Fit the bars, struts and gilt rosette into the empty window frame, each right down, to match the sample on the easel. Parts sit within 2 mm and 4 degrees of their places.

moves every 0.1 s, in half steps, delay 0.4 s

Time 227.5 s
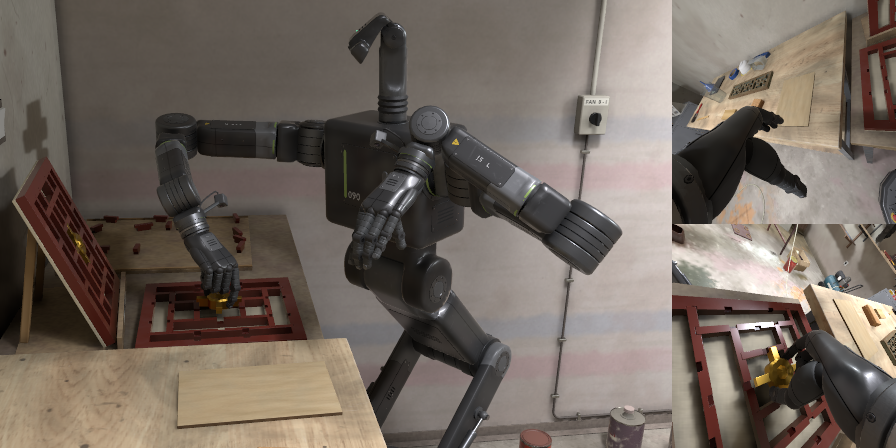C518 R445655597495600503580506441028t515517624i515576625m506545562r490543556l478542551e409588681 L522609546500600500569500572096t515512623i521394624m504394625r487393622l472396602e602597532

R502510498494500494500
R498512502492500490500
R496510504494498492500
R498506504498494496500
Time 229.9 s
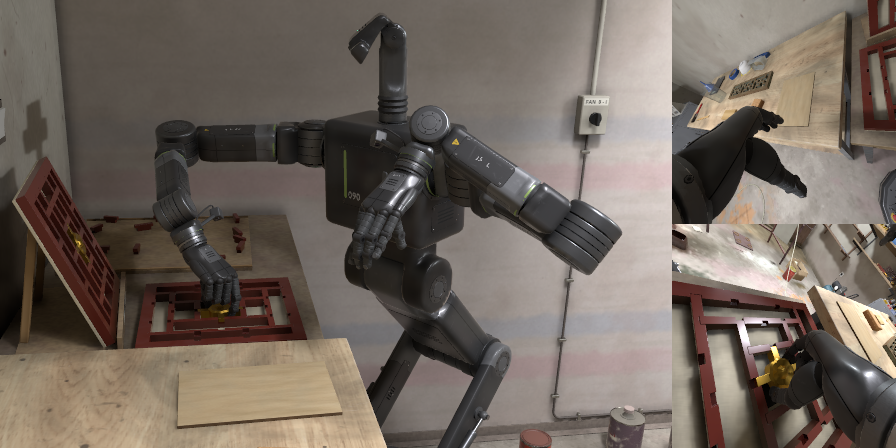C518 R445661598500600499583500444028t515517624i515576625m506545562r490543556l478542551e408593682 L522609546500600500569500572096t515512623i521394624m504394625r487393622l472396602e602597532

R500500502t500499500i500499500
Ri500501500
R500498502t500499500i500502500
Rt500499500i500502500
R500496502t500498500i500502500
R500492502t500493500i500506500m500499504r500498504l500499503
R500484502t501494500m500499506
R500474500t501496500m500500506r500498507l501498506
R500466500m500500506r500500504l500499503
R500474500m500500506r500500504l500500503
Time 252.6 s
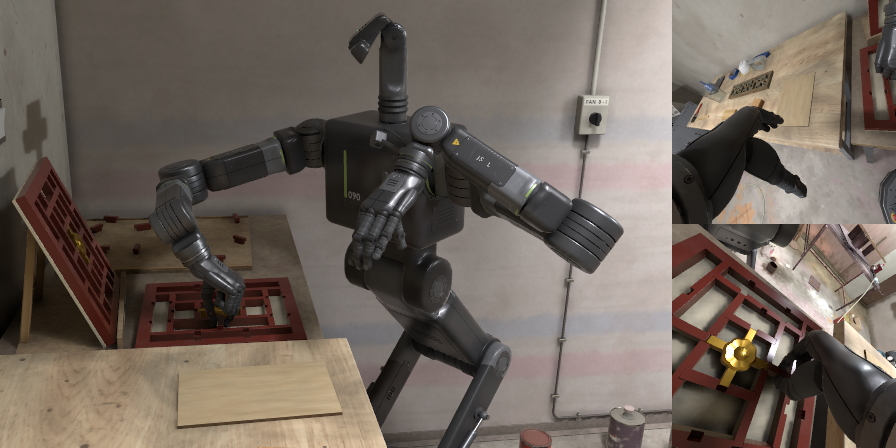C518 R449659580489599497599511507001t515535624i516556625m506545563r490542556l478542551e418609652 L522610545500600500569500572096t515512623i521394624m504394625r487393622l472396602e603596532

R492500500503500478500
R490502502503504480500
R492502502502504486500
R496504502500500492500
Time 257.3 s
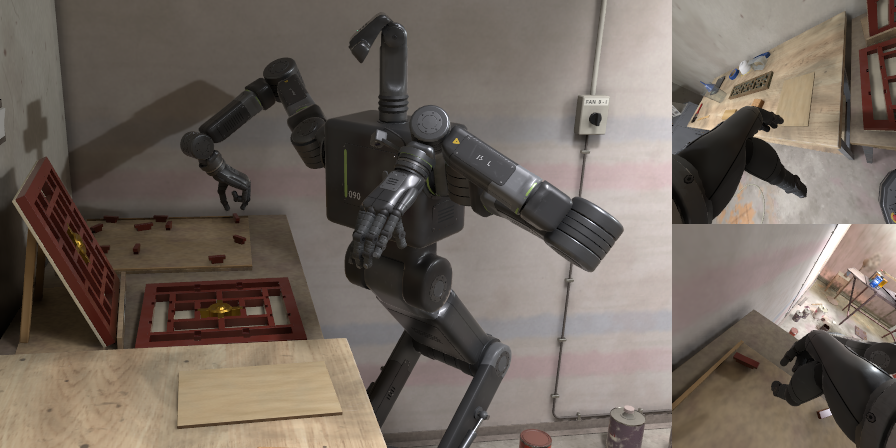C518 R433649748494598521595500530015t515525624i515568626m507543574r490540566l479539560e466563758 L522609546500600500569500572096t515512623i521394624m504394625r487393622l472396602e603596532

R498508502
R500500498
hold
hold
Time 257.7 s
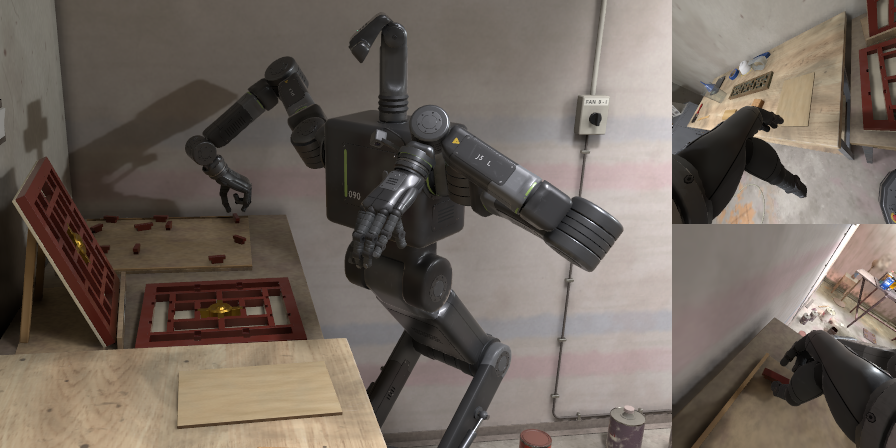C518 R432656760493597522595500532015t515525624i515568626m507543574r490540566l479539560e468562758 L522609546500600500569500572096t515512623i521394624m504394625r487393622l472396602e603596532

hold
hold
R498498494
hold
R500498494
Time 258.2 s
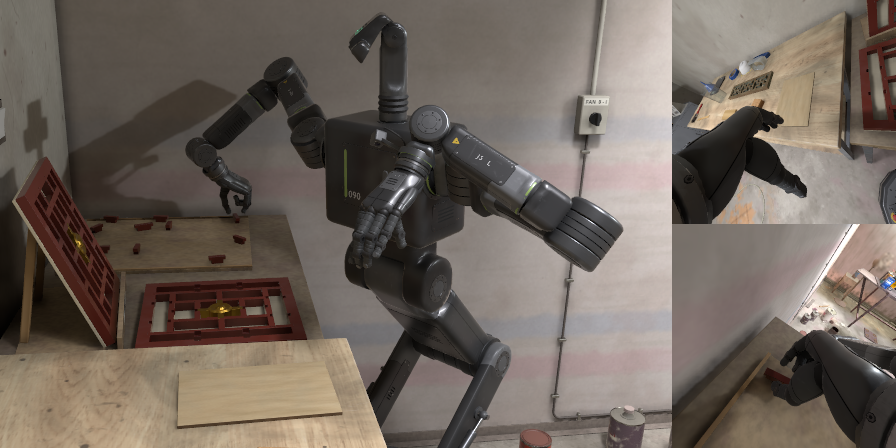C518 R432656761492597523595500532015t515525624i515568626m507543574r490540566l479539560e467563758 L522609546500600500569500572096t515512623i521394624m504394625r487393622l472396602e603596532

hold
hold
hold
R498512498500502500500t500503501i500495500
R498524498t500504501i500494500e490518502
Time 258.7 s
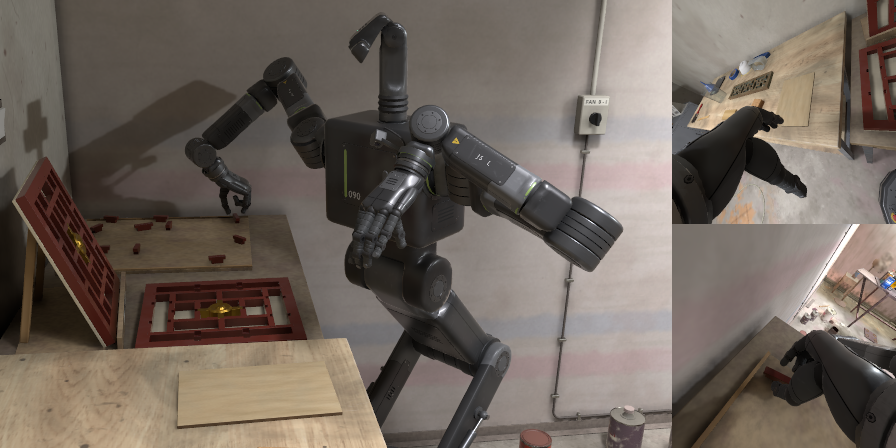C518 R432656760492597523595500532015t515525624i515568626m507543574r490540566l479539560e467563758 L522609546500600500569500572096t515512623i521394624m504394625r487393622l472396602e603596532

R498526496500502500500t500505500i500494500
R498516498t500506500i501493500
Rt500506500i501494500
R500500498t500505500i501493500
Rt500506500i501493500
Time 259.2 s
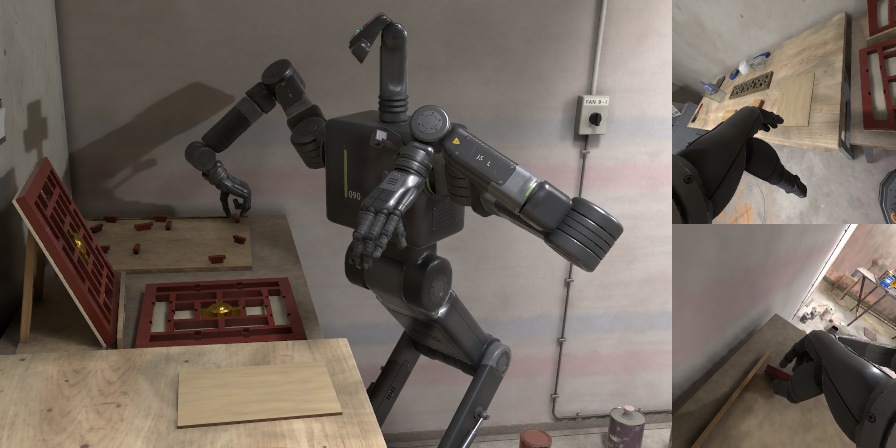C518 R431659760493597523595500531010t515528625i515564626m507543574r490540566l479539560e466564758 L522609546500600500569500572096t515512623i521394624m504394625r487393622l472396602e603596532

Rt500504498i500495498
Rt500509497i501491496m500500498r500500499l500501498
Rt501514495i502487494m500500497r500500497l500500497
Rm500500497l501500497
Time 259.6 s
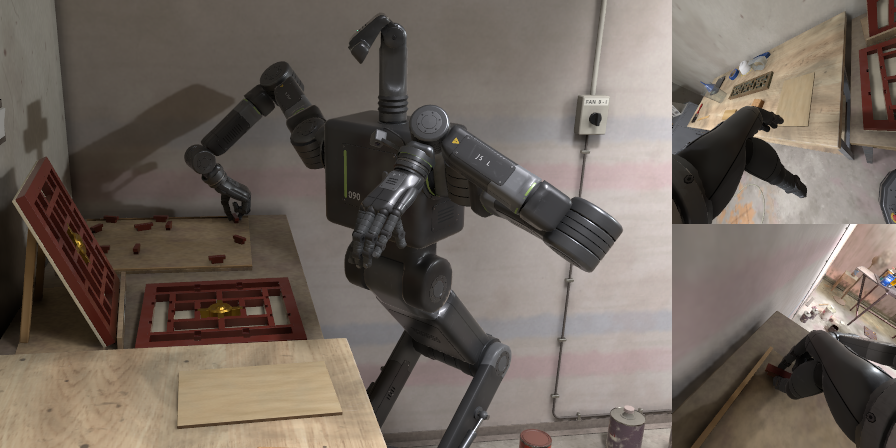C518 R431661760492597523595500531002t515533625i516558627m507543574r490540566l479539560e465565759 L522609546500600500569500572096t515512623i521394624m504394625r487393622l472396602e602596532

Rt502515495i502487495m500500497r500500497l501500497
R500492498m500500497r500500497
R500486498t502514496m500500497l500500498
R502470496m500500497r500500497l500500498
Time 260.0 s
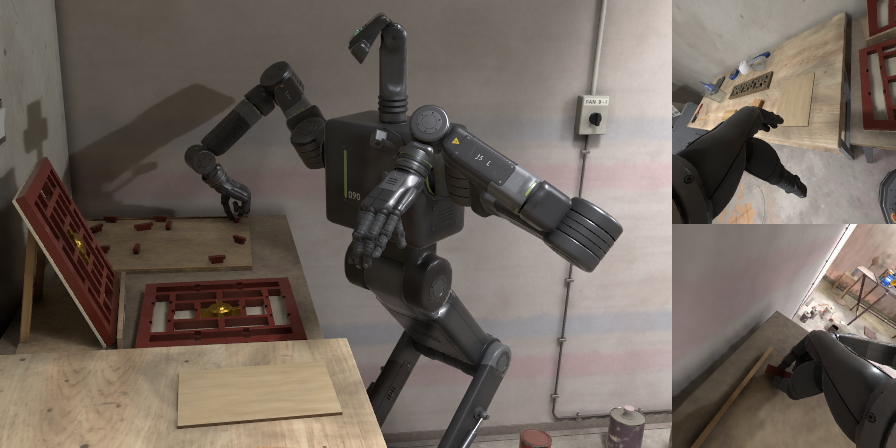C518 R431661760493597523595500531001t514534624i516556625m507543572r490540564l479539557e465565759 L522609546500600500569500572096t515512623i521394624m504394625r487393622l472396602e602596532

R502456490502502502500
R509446458502514502500m500500497r500501497l500501498
R513448417502526502500
R520458381502534502500m500500497
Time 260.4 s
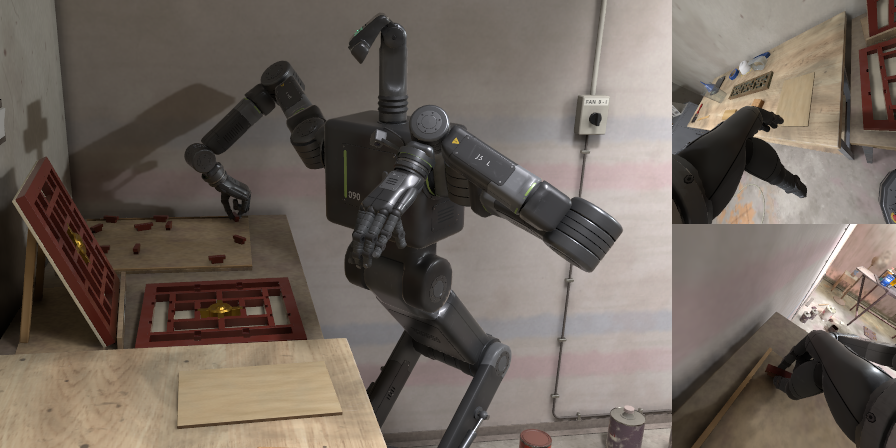C518 R431659760493597523595500531000t515534624i516556625m507544568r491540560l479539555e465565759 L522609546500600500569500572096t515512623i521394624m504394625r487393622l472396602e602596532

R523468365502540502500m500501498r499501499l500501499
R525478357502542502500e464526497
R527482355502544502500
R525488355502544502500m500501499r500502499l500501499
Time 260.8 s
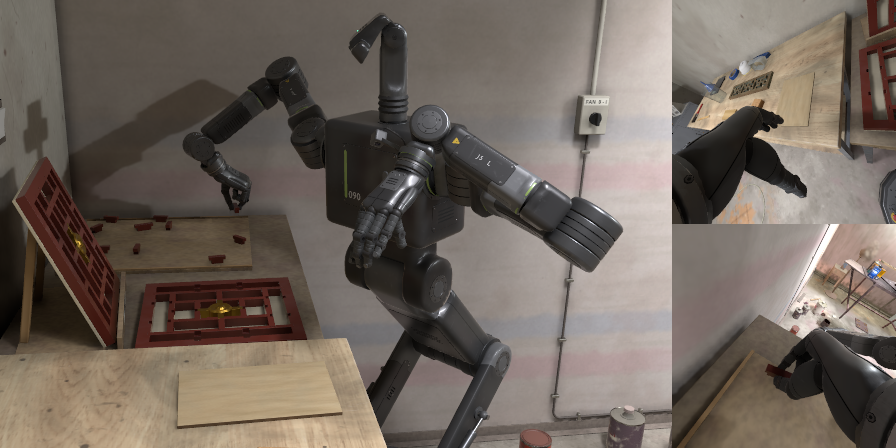C518 R433650750494597525598501520000t515534625i516556625m507544565r491541557l479540552e468562758 L522609546500600500569500572096t515512623i521394624m504394625r487393622l472396602e602596532

R527490355502544502500
R525492355502544502500
R527494355502544502500
R527496355502546500500
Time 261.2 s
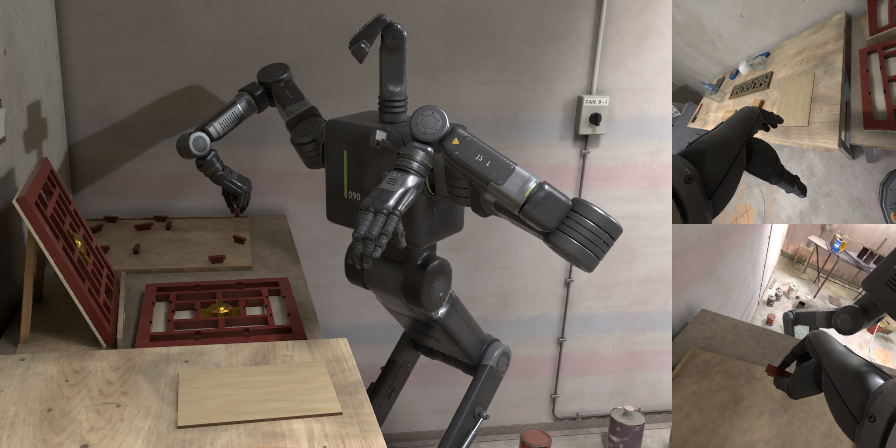C518 R439646724499596528600503493001t515534625i516556625m507545563r490541557l478541552e462566757 L522609546500600500569500572096t515512623i521394624m504394625r487393622l472396602e602596532

R527496353502546500500
R525498353502546500500
R525500353502544500500
R525502355502544500500
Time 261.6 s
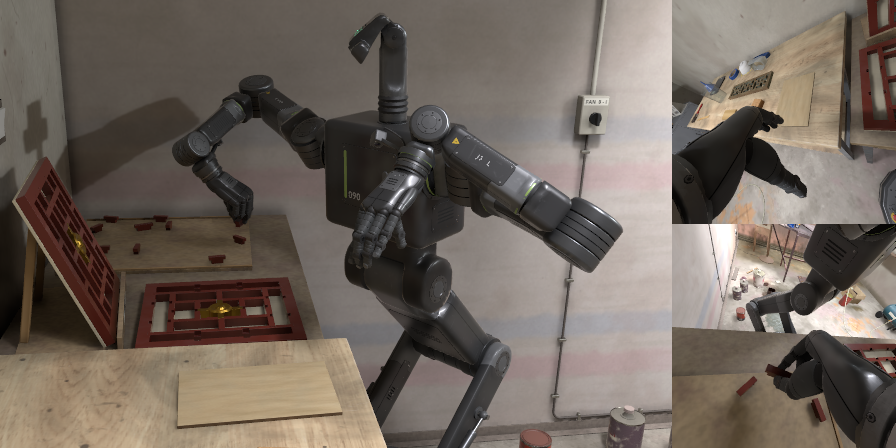C518 R444644697506595529594505465001t515534625i516556625m507546563r490543556l478542551e449573753 L522609546500600500569500572096t515512623i521394624m504394625r487393622l472396602e602596532

R527500355502544500500
R527502355502546500500
R527504355502546500500e440568398
R527508355502546500500e448560392
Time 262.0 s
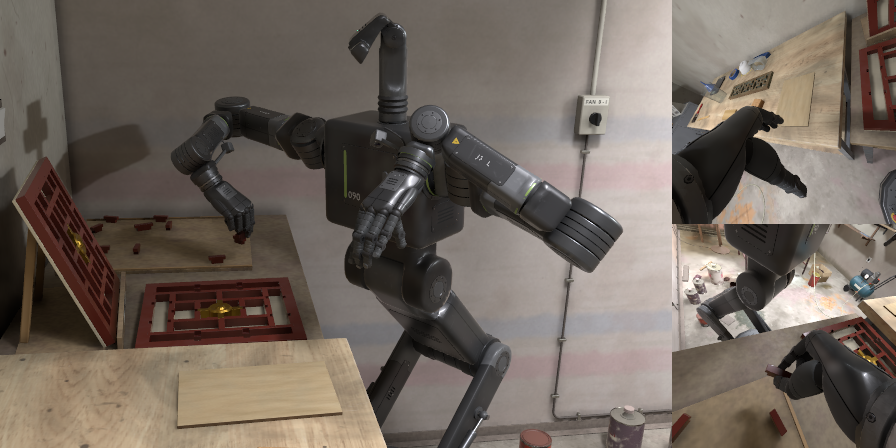C518 R449644669514595529580506440001t515534625i516556625m507546563r490543556l478542551e433586744 L522609546500600500569500572096t515512623i521394624m504394625r487393622l472396602e602596532

R525508357500544500500e458554385
R527512357500544498500e466550381
R525516359502544498500
R525522369502542498500
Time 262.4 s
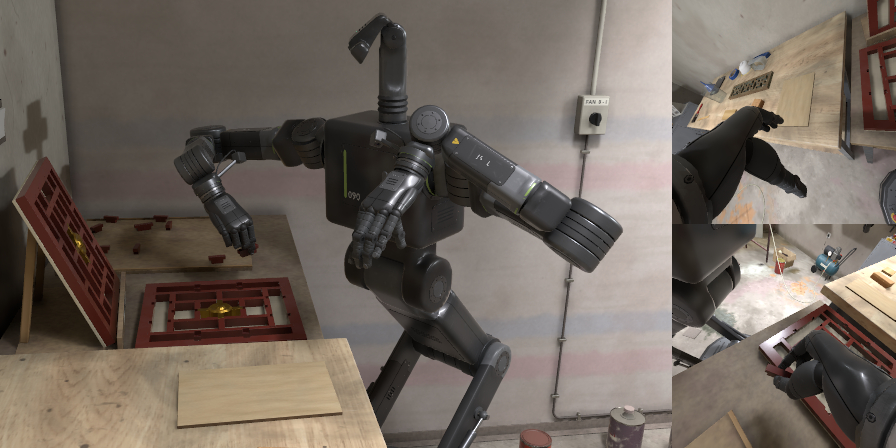C518 R455645642523594527559509420001t515534625i516556625m507546563r490543556l478542551e420602726 L522609546500600500569500572096t515512623i521394624m504394625r487393622l472396602e602596532

R520528387500536500500
R515534423498524500500
R509536458498514500500
R504526486
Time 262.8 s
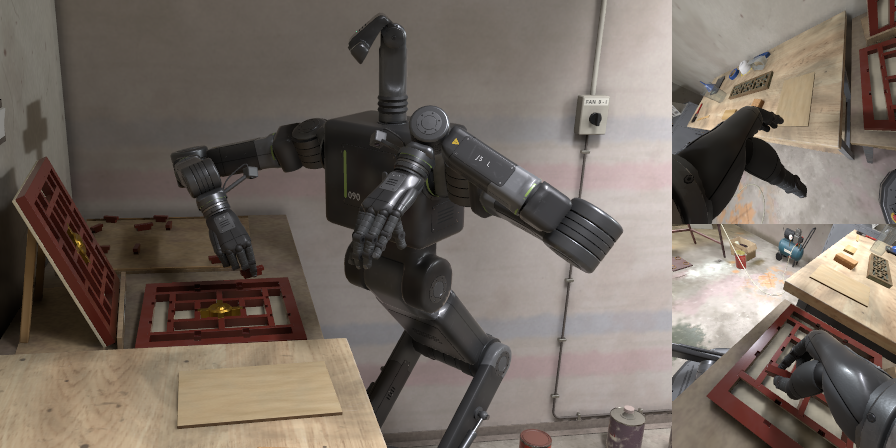C518 R460647615531593521534510406001t515534625i516556625m507546563r490543556l478542551e413611703 L522609546500600500569500572096t515512623i521394624m504394625r487393622l472396602e602596532

hold
hold
hold
hold
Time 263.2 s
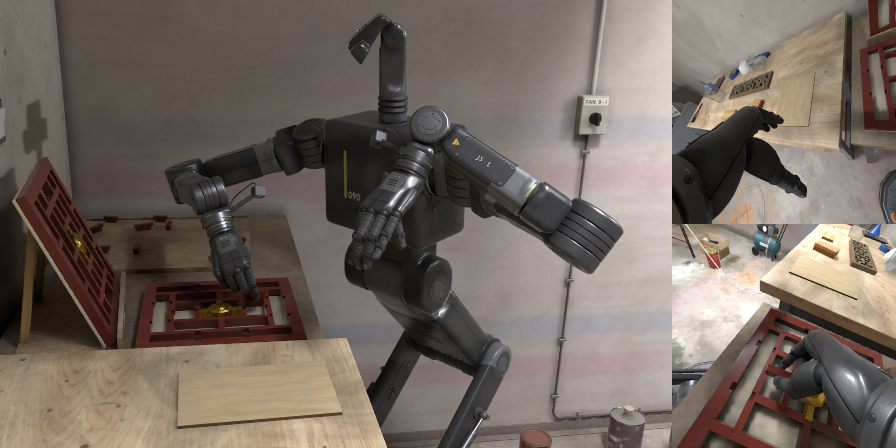C518 R463654601534592517520510403001t515534625i516556625m507546563r490543556l478542551e413617689 L522609546500600500569500572096t515512623i521394624m504394625r487393622l472396602e602596532

hold
R500500502t503514495
R500500504
hold
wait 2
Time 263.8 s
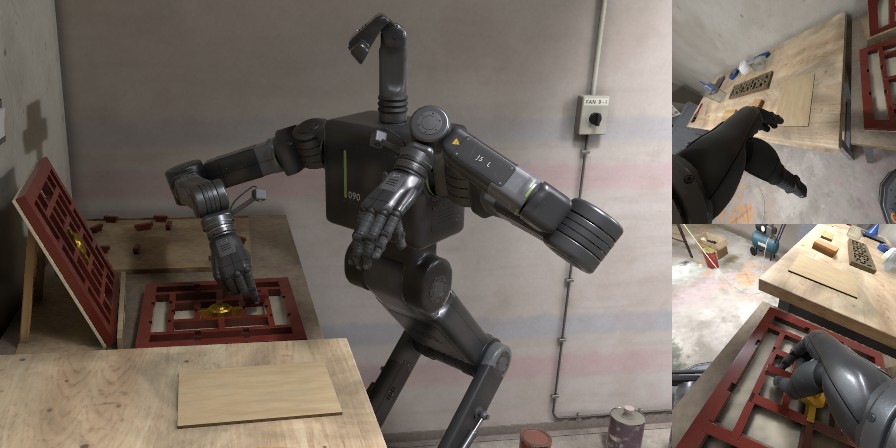C518 R463655601534593516519510402001t515534625i516556625m507546563r490543556l478542551e413618689 L522609546500600500569500572096t515512623i521394624m504394625r487393622l472396602e602596532

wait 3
R502506502502502504500
R502512502504502508500
R498510502504502508500
R494506500502500508500
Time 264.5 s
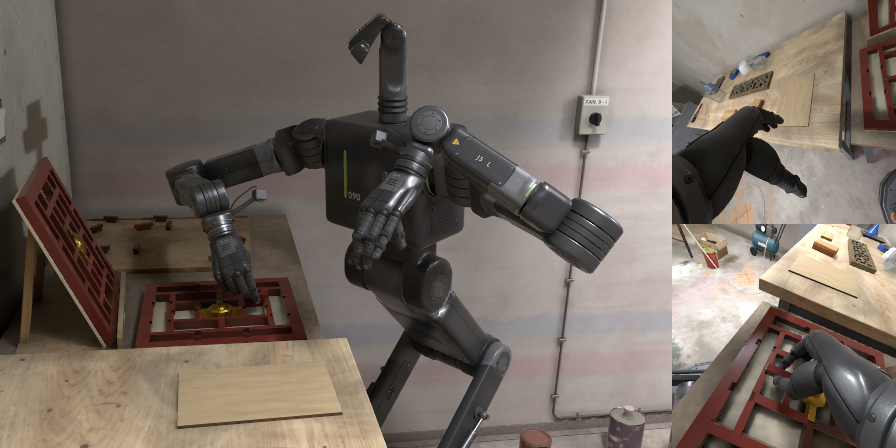C518 R463655601534593516519510402001t515535624i516556625m507546563r490543556l478542551e413618690 L522609546500600500569500572096t515512623i521394624m504394625r487393622l472396602e602596532

R496508502498500512500
R502514502497498516500
R504514502497498518500
R504510500496498514500
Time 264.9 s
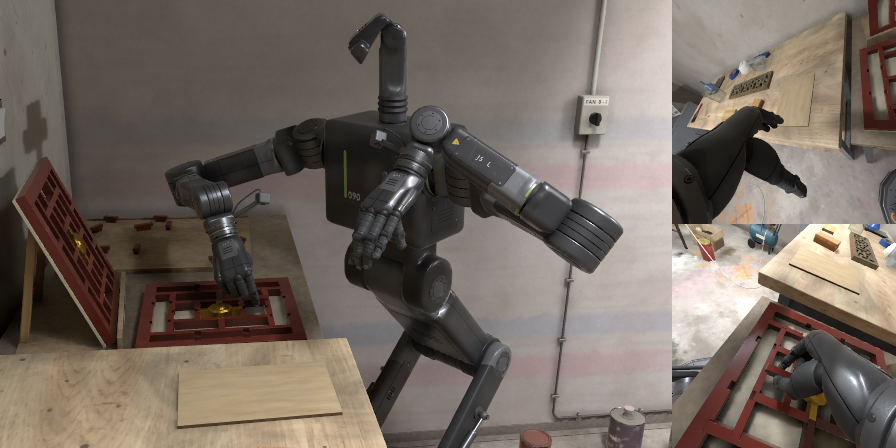C518 R462657601530594518518513402001t515535624i516556625m507546563r490543556l478542551e413618689 L522609546500600500569500572096t515512623i521394624m504394625r487393622l472396602e602596532

R502504498
R502500496498500504500
R502500496494506502500
R502500498488508500500t500514496
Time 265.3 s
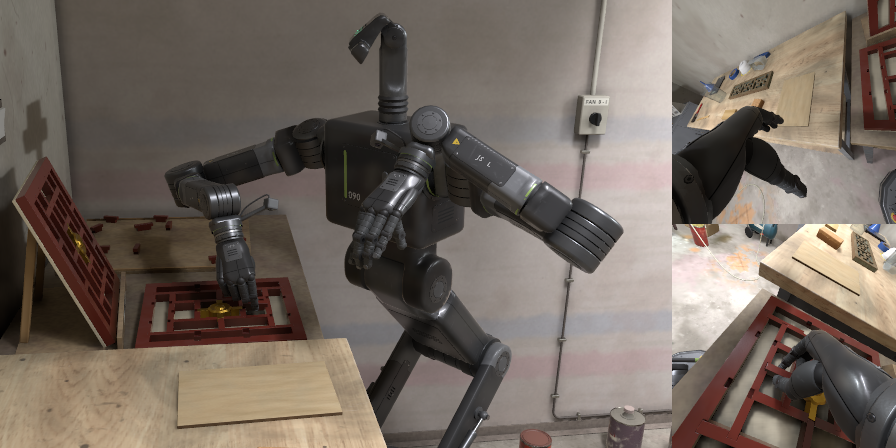C518 R462659601520597516518513402001t516535624i516556626m507546563r490543556l478542551e413619687 L522609546500600500569500572096t515512623i521394624m504394625r487393622l472396602e602596532

R500500506480504499500
R498500512478498497500
R498500512480496497500
R498502508486498496500
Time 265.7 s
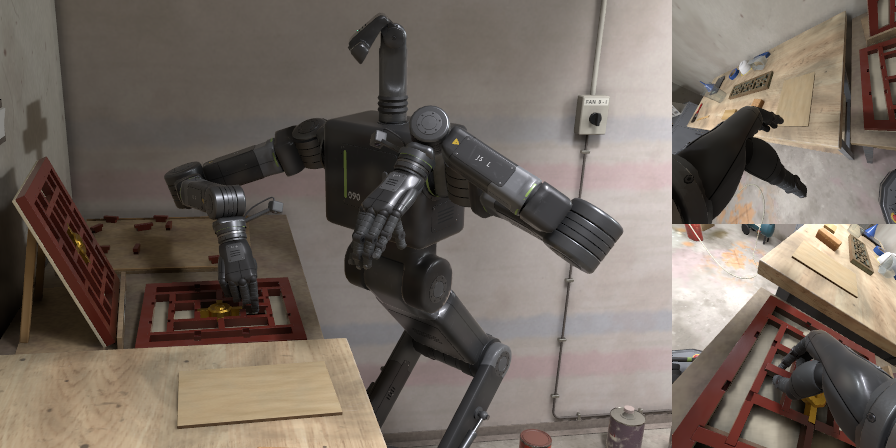C518 R463660600518597513515510402001t516535624i516556626m507546563r490543556l478542551e413619687 L522609546500600500569500572096t515512623i521394624m504394625r487393622l472396602e602596532

R500506502492502496500
R500508500494506496500
R500508498
R500504500
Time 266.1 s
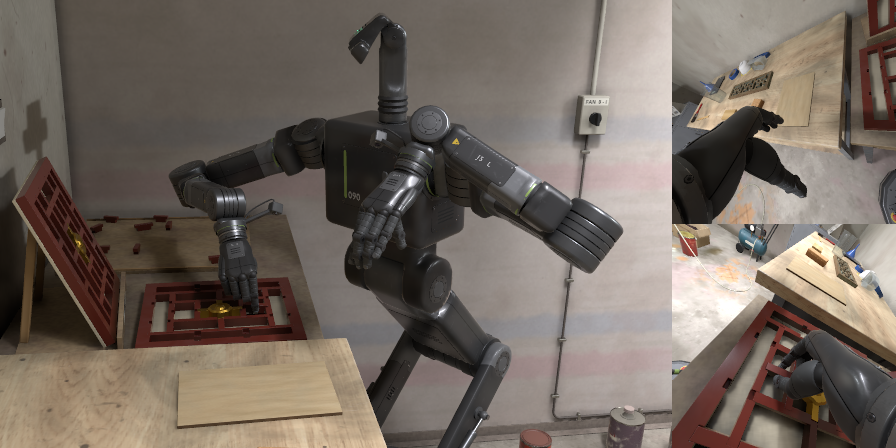C518 R463660601520598500516497401001t516535624i516557626m507546563r490543556l478542551e414620695 L522609546500600500569500572096t515512623i521394624m504394625r487393622l472396602e603596532

R500502500
hold
hold
Rt500506498i501493498
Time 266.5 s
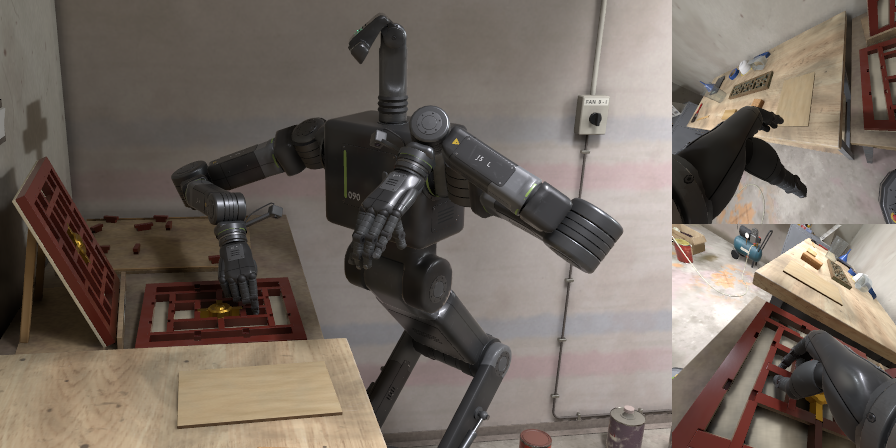C518 R463661601522598496513493401001t515535624i516557626m507546563r490543556l478542551e415621698 L522609546500600500569500572096t515512623i521394624m504394625r487393622l472396602e603596532

R500500500t500499500i500500501
R500498500i500501500
Rt500499500i500501499
Rt500498500i500502499
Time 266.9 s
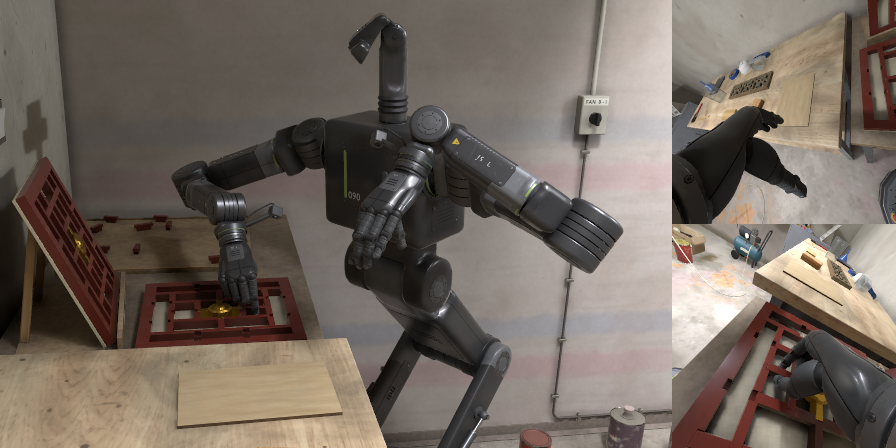C518 R463661601522598496513493401001t515535624i516557626m507546563r490543556l478542551e415621698 L522609546500600500569500572096t515512623i521394624m504394625r487393622l472396602e602596532

R500492502t500497500i499503500
R496474504500502500500t500492500i499509500m500499504r500499504l500499503
R484456511500508500500m500500505
R455448532500524500500m500499504r500498507l501498506
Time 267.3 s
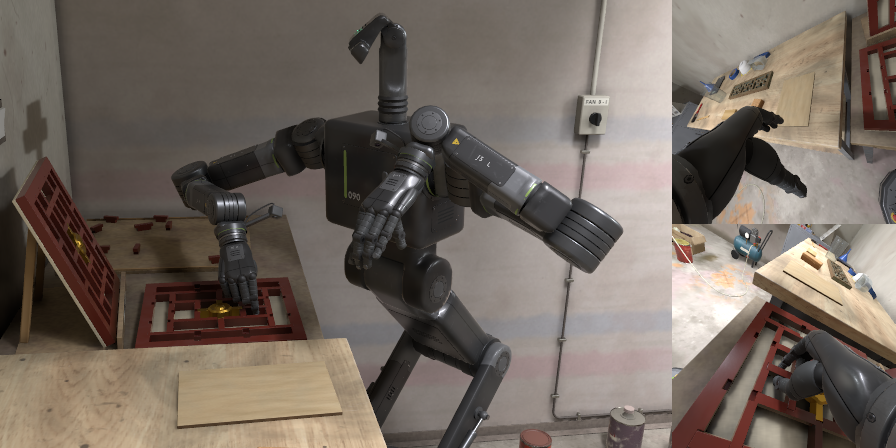C518 R463661601522598496513493401004t515533625i516559626m507545563r490543556l478542551e415621698 L522609546500600500569500572096t515512623i521394624m504394625r487393622l472396602e602596532

R424452557502542498500m500498505l500499503
R397460580502556498500m500498505r500501503l500500503e518428623
R387468592502564498500m499500502r500500502l500500502e533418633
R385476598502568500500m499500502r500500502e547412630
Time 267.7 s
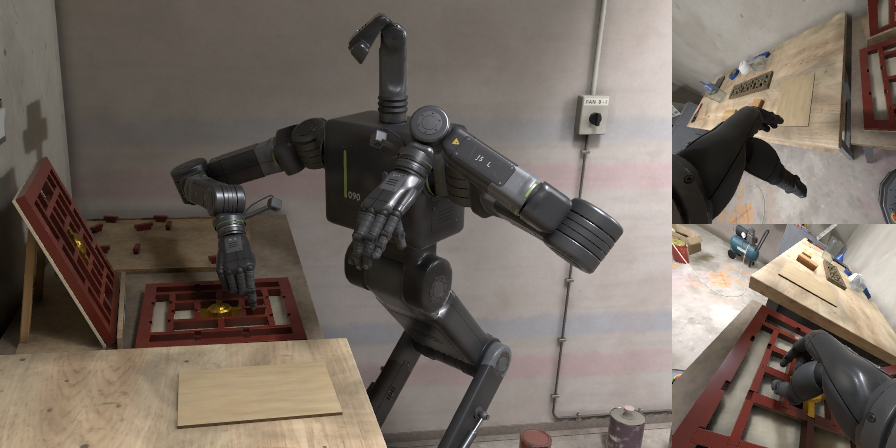C518 R461656602521598496510493401015t515526625i515567626m507545567r490542559l478541554e415619698 L522609546500600500569500572096t515512623i521394624m504394625r487393622l472396602e602596532

R389480600502568500500m500500502r500499502
R393484602502568500500m500500502l501500501
R396488606502568498500m500500502
R402490607500568498500m500501502
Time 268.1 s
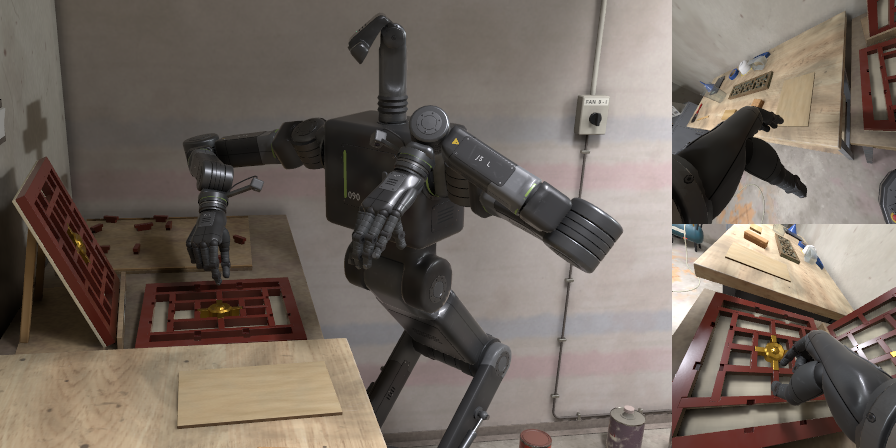C518 R441649617520597489472494404016t515525625i515568626m506543571r490541564l478540558e418607719 L522609546500600500569500572096t515512623i521394624m504394625r487393622l472396602e603596532

R406492609500568498500l500499501
R412494613502570500500
R414496617502570498500
R420496619502570498500e559462534
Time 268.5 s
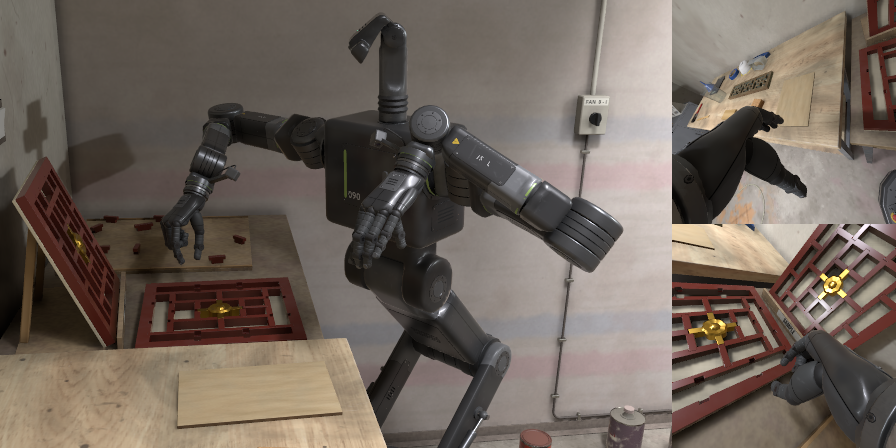C518 R420646637514597482432496427016t515525625i515569626m506543573r490541566l479540559e430590740 L522609546500600500569500572096t515512623i521394624m504394625r487393622l472396602e603596532

R424498621500568498500e555472528
R430500622500568500500e547478522
R432502626500568500500e541480517
R438502628500568498500e532482511
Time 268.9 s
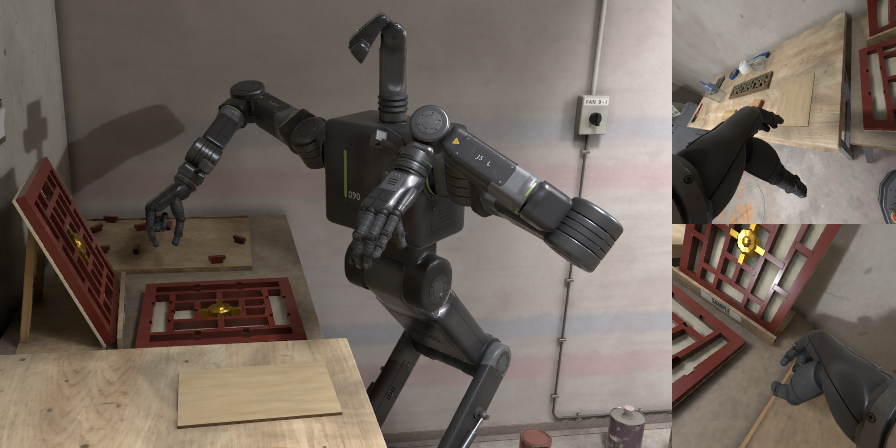C518 R403645659505597477406497465016t515525625i515568626m506544574r490541566l479539560e443577751 L522609546500600500569500572096t515512623i521394624m504394625r487393622l472396602e603596532

R441504632500570498500e526490509
R447506634500568498500e520492507
R451508636502568500500e514498506
R455514642500570498500
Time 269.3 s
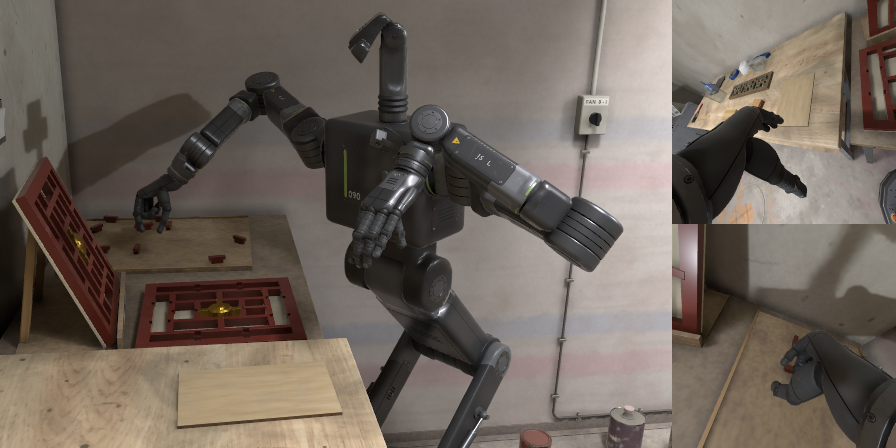C518 R389645684495597476401497511016t515525625i515568626m506544574r490541566l479539560e453572755 L522609546500600500569500572096t515512623i521394624m504394625r487393622l472396602e603596532

R461516639500568500500
R468522623500560500500
R476526603500550500500
R484532567500532500500
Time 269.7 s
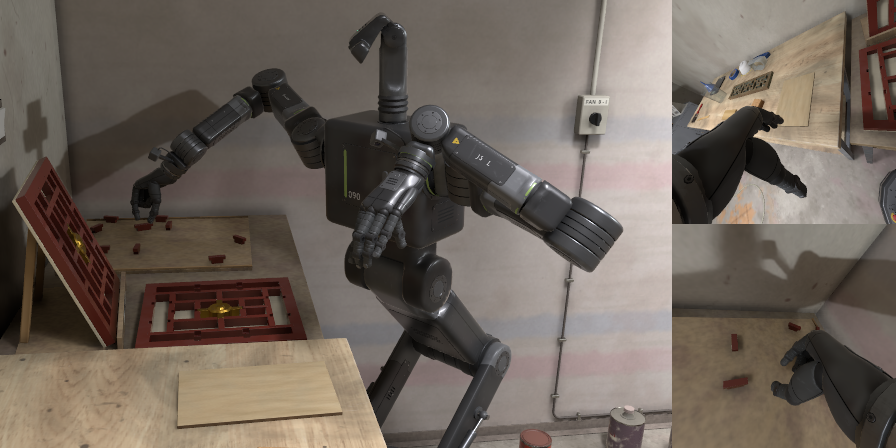C518 R378647711486597480416499554016t515525625i515568626m506544574r490541566l479539560e458570757 L522609546500600500569500572096t515512623i521394624m504394625r487393622l472396602e603596532

R491532532502516500500
R498524508
hold
hold
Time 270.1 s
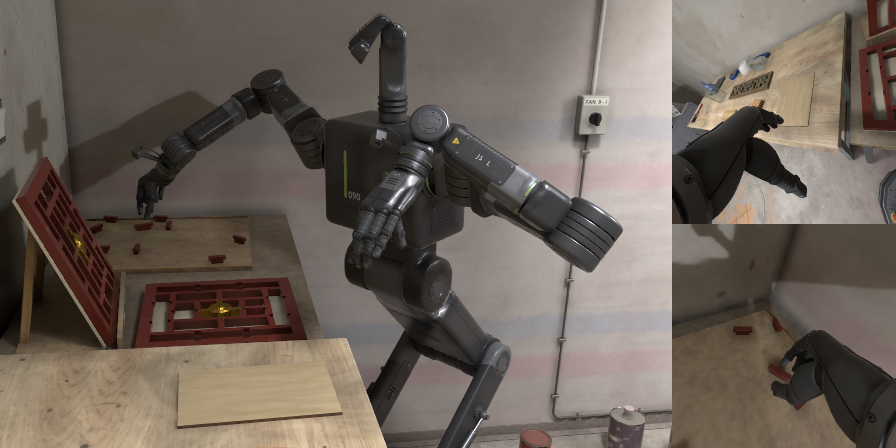C518 R372652735480597485442500582016t515525625i515568626m506544574r490541566l479539560e458570757 L522609546500600500569500572096t515512623i521394624m504394625r487393622l472396602e602596532

hold
hold
hold
R498498496
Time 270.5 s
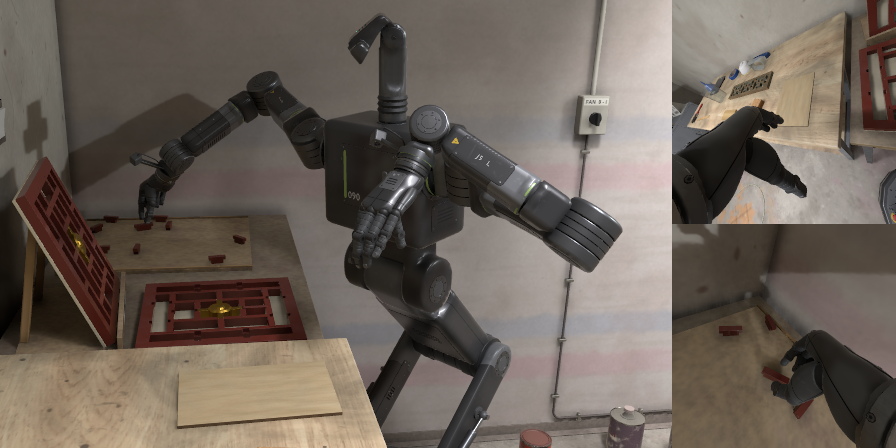C518 R371656737479597487446500584016t515525625i515568626m506544574r490541566l479539560e456572757 L522609546500600500569500572096t515512623i521394624m504394625r487393622l472396602e602596532

R498496494
hold
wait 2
R498516494500502500500t500506500i500494500
R498530492500504500500
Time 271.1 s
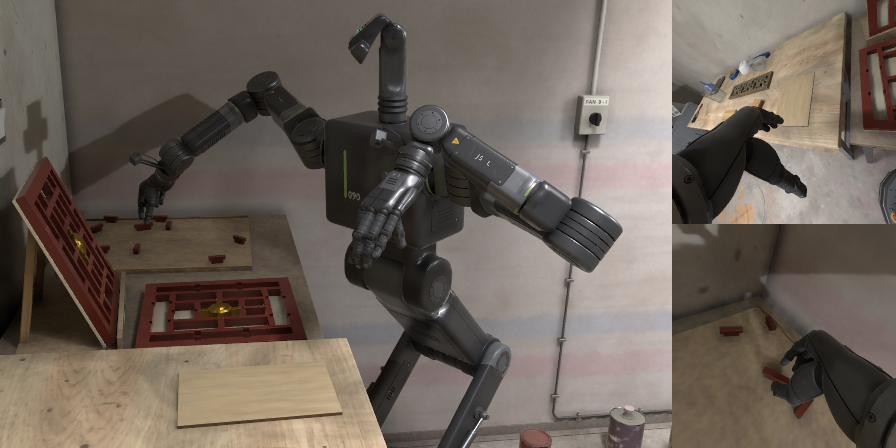C518 R371656737479597487446500584016t515525625i515568626m506544574r490541566l479539560e455572756 L522609546500600500569500572096t515512623i521394624m504394625r487393622l472396602e602596532

R498530492i500494500
R498516496500502500500t500505500i501493500
Rt500505500i501494500
Rt500505500i501493500
Rt500505500
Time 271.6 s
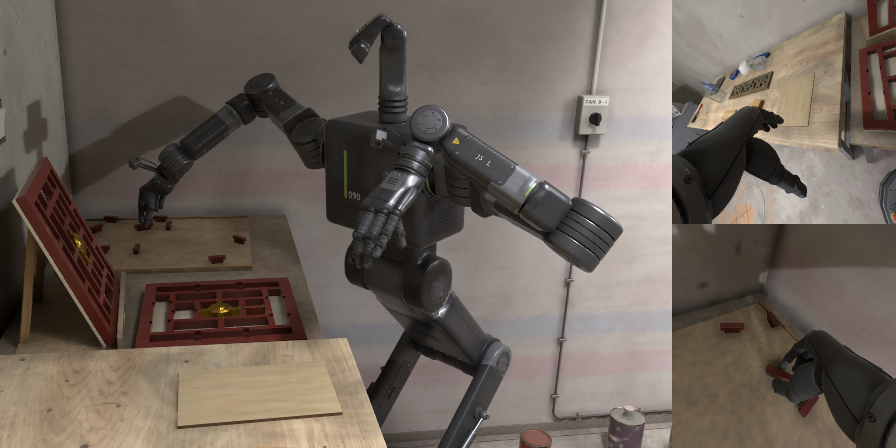C518 R371659736479597487447500585009t515530625i515563626m506544574r490541566l479539560e454573756 L522609546500600500569500572096t515512623i521394624m504394625r487393622l472396602e602596532

Rt500504499i501494498
Rt501509497i502490496m500500497r500500498l500501498
Rt501513495i502486494r500500497l501500497
Rt501514495i502487495m500500497l501500497
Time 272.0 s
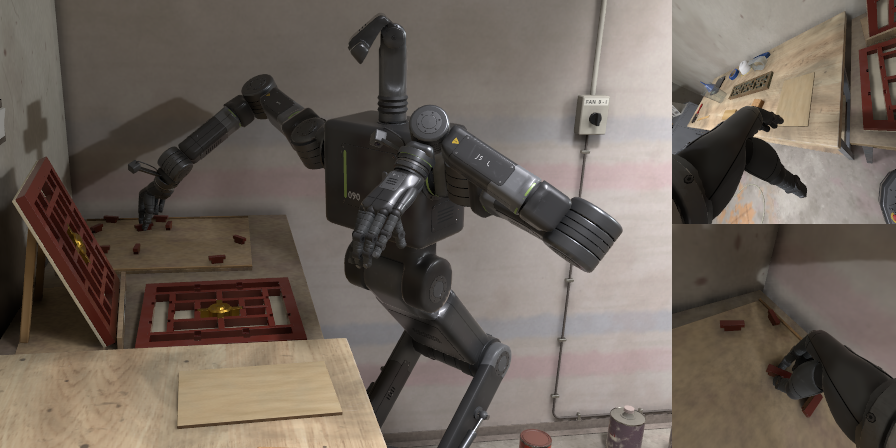C518 R371661736479597487447500585002t515534625i516558627m506544574r490541566l479539560e452574755 L522609546500600500569500572096t515512623i521394624m504394625r487393622l472396602e602596532

Rt501515495i502486495m500500497r500500497l501501497
R500494498m500500497r500500497l501500498
R500486498m500500497l500500498
R500470496t502514496m500500497r500500497l500500498
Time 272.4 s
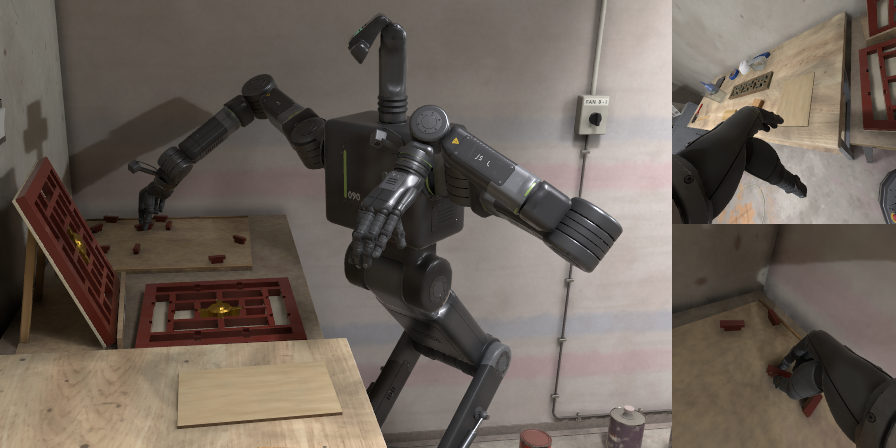C518 R371661736479597487447500585001t515534625i516556625m506544572r490541564l479539557e452574755 L522609546500600500569500572096t515512623i521394624m504394625r487393622l472396602e602596532

R502456490500496500500
R515446459500480498500m500500497r500501497l500501498
R527446425500460496500
R540456395500444496500m500500497l500501498
